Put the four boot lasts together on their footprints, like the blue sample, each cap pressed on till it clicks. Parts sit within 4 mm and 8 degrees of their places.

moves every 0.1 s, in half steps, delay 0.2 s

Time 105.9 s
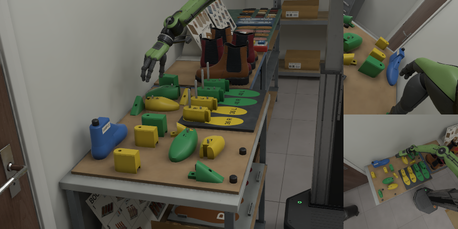C524 R470639662476597497452486414091t515494625i524600626m506600626r490540566e552557698

R515498558518478499500
R511498537512484498500
R507498517506492499500
hold
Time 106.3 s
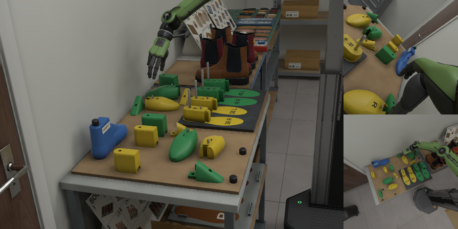C524 R473639676475597506468498405091t515494625i524600626m506600626r490540566e552556699

R500500500
hold
hold
R500506500e500506500
R500518500e500518500
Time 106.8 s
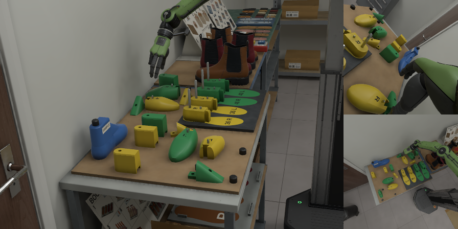C524 R473639678476597507471500404091t515494625i524600626m506600626r490540566e552556699

R500532500e500532500
R500544500e500542502
R500554500e502548502
R500558500e503550504
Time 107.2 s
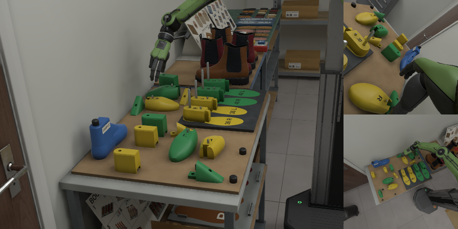C524 R474645678476597508470500404091t515494625i524600626m506600626r490540566e552562699

R498554500e502550502
R498546498e500546500
R498546498e500546500
R498546498e500546500
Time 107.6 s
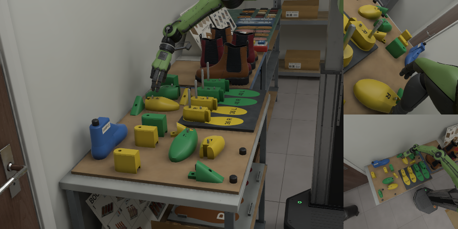C524 R474657678475596508470500405091t515494625i524600626m506600626r490540566e552573699

R498548500e500546500
R498546500e500546500
R498548500e500546500
R498546500e500546500
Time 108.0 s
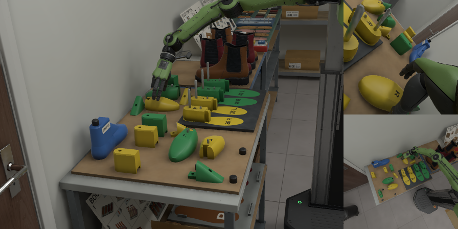C524 R474666678475597508470500405091t515494625i524600626m506600626r490540566e552583699

R498546498e500546500
R498540498e500542498
R498530500e497536496
R500514500
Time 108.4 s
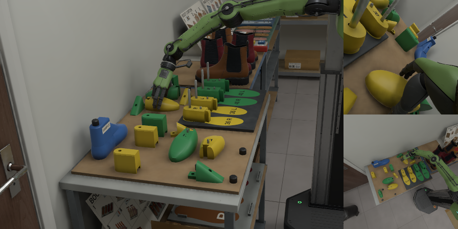C524 R473676678475597508470500405091t515494625i524600626m506600626r490540566e552593699

hold
hold
hold
hold
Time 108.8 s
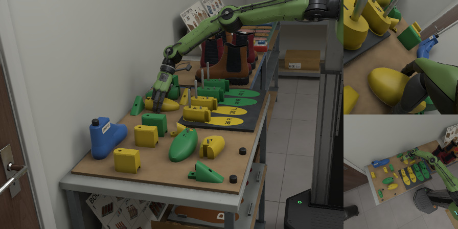C524 R473678678476597507471500404091t515494625i524600626m506600626r490540566e552595699

R500502500
Rt500508500i500492500m500492500
Rt500511500i500489500m500489500
Ri500490500m500489500
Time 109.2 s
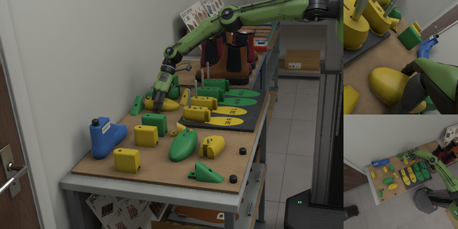C524 R473678678476597507470500404087t515496625i524597626m506598626r490540566e552595699

Rt500509500i500503500m500493500
Ri500497500m500496499
Rt501527498i499487500m500488498r500500497
Rt502544492i498475498m500479495
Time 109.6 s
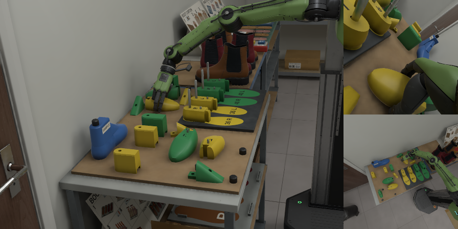C524 R473678678476597507470500404072t516504625i524592626m506590626r490540566e552595699

Rt503547490i498475498m500476495r500500497
Rt503548488i498473497m499473494r500500497
hold
Rt503548487r500500497
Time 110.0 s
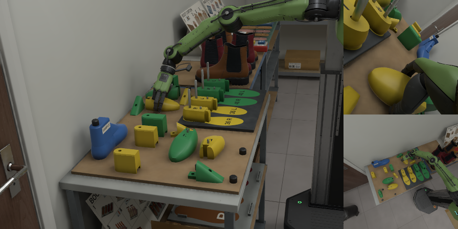C524 R473678677476597507471500404067t516507625i523589625m506589625r490540562e552595699

Rr500501497
hold
R500492500r500501497
R500478500e500480500
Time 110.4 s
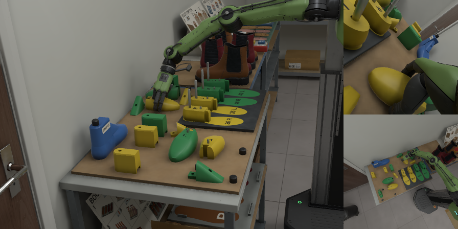C524 R473678678476597507471500404067t516506625i523588625m505589625r490541558e552595699

R500462500e500464500
R502452500t502549488r500501499e500456500
R504454499e500456500
R502468500e500470500
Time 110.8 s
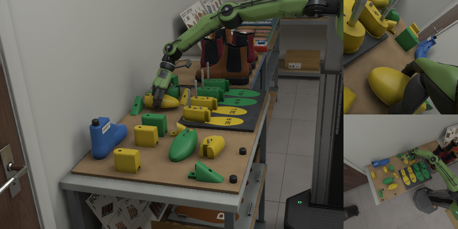C524 R473672678476597507470500404067t516506625i523588625m505588625r490542556e552589699

Rt501547488i499476498m501476495r500501500
Rt501546489i499477498
R500498500
hold
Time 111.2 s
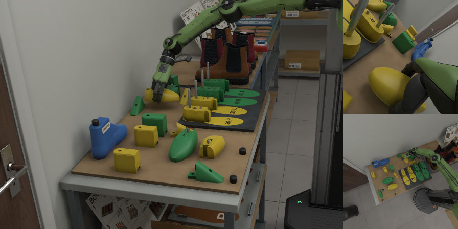C524 R473668678476597507471500404067t515506625i524588625m506589625r490543556e552585699

Rt502544490i498478498m499477496
R502494500
R502484500i498479499e500486500
R502470500t503543491e500472500
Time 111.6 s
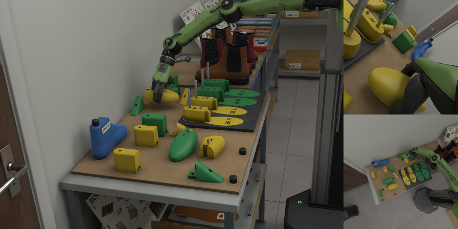C524 R473668678476597507471500404067t514506625i524588625m506589625r490543556e552585699

R502456500e500460498
R502444500t503545490i498477498e497452496
R502436500e497448494
R502442500t503546489m500476495e497450496
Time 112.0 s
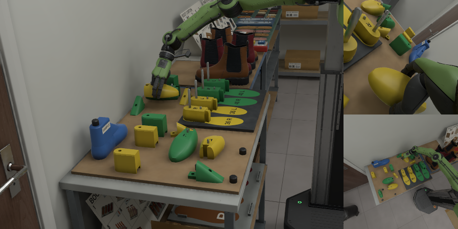C524 R473660678476597507471500404067t515506625i524588625m506589625r490543556e552577699

R504448499e500452498
R504450499e500454500
R504452499e500454500
R504460499e500458502
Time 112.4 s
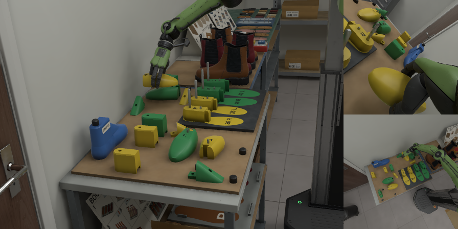C524 R473647678477597507471500404067t515506625i524588625m506589625r490543556e552567698

R504476499e503472504
hold
Rt503545490
hold
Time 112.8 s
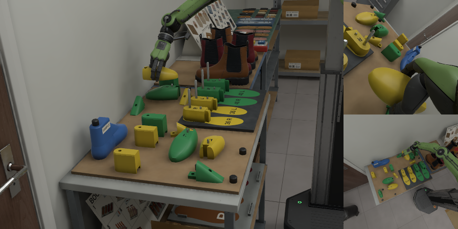C524 R474644678476597507471500404067t515506625i524588625m506589625r490543556e552561699

hold
hold
R498492470500508498500
R494492436497514496500
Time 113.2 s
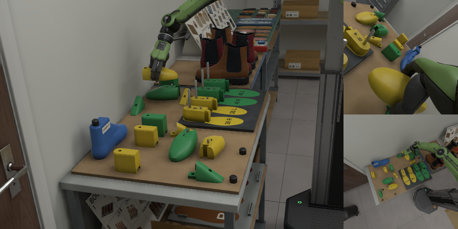C524 R473644677476597508470500405067t515506625i524588625m506589625r490543556e552561699

R496490407497518496500
R500490396497520496500
R509490390498518498500
R522494394498512500500
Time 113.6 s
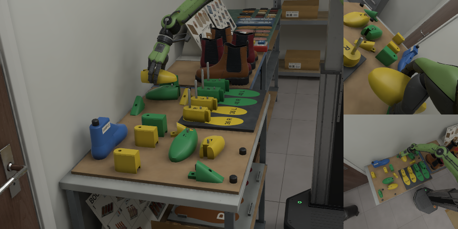C524 R473642661479597509459499409067t515506625i524588625m506589625r490543556e549555693

R533498398498506500500
R544500402
R555506406500498502500
R567512414502494502500
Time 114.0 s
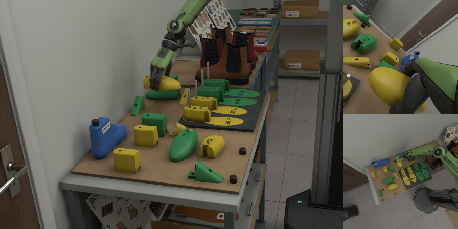C524 R479642639480598509454499411067t515506625i524588625m506589625r490543556e546548684

R580518429505488503500
R589524444505486503500
R597530463505486503500t504545490m499477496
R600532481505486503500
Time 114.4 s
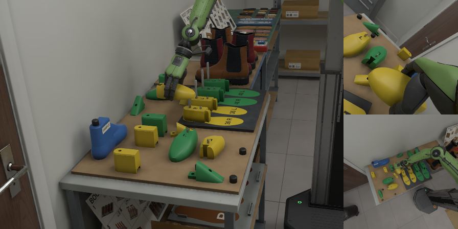C524 R495647624477597511460500409067t515506625i524588625m506589625r490543556e546544677

R604532500505490503500
R603532515501496504500
R604528522498504502500t503548488i498476498m500475495
R601524525498508500500t503549487i498475497
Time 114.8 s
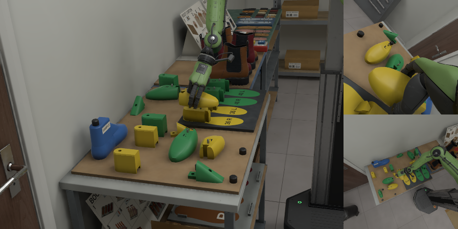C524 R518655624473596512465502406067t516506625i524588625m505588625r490543556e546547682

R579514519498508500500
R553506512498506498500t502548488
R527502505t502547489i498477498m501476496
Rt502546489m501477495
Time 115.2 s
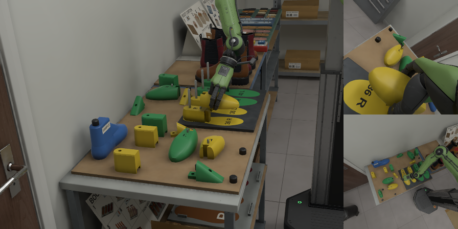C524 R532657627474596511461500408067t516506625i524588625m505588625r490543556e549555693

Rt502545490i499478498m500478496
Rt501544490
R502498500500500502500t502548488i498477498m500476495
R502498500503498504500i498476498
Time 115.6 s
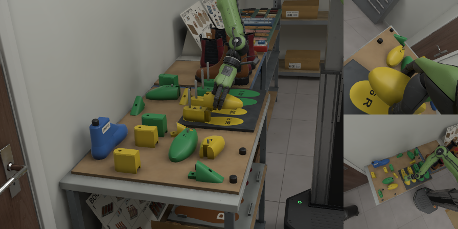C524 R533657627474596511461500408067t516506625i524588625m506588625r490543556e549556694

R504498499503496504500
R502498500503496504500t502546489i498477498
hold
R502498500t502545490i498478498m500477496
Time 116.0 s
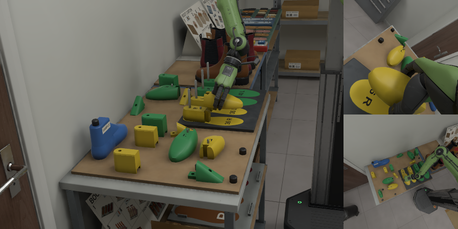C524 R533657628471595513463501407067t516506625i524588625m506588625r490543556e549556694

hold
Rt501544491m500478496
R502508500t502546489m499477495e499508496
R502524500t502548488i497476498m499476495e499524496
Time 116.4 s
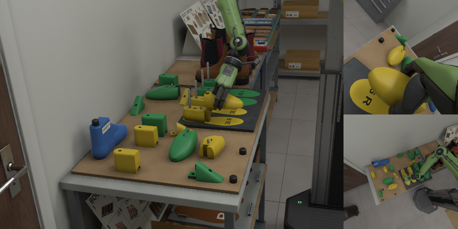C524 R534657628471595513463501407067t516506625i525588625m507588625r490543556e549556694

R500538500e500540500
R500542498m500475495e500542498
R502532498t502547489m500476495e497530493
R504516497t502546489i498477498m500477495e499516496
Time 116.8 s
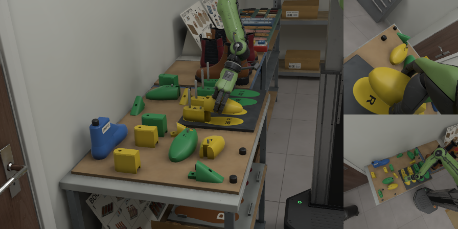C524 R533664628471595513463501407067t515506625i524588625m506588625r490543556e550563694

Rt502545490m500477496e500506500
R500498500
hold
Rt502544490i499478498m500478496
